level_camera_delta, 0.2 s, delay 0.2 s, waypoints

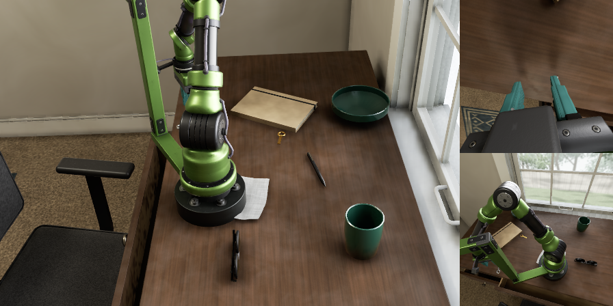R -174 909 1410, 0 100 0, 39 0 -92, 44. Camera 950, -4 61 79, 100 7 0

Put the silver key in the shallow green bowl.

R490500480499498500500
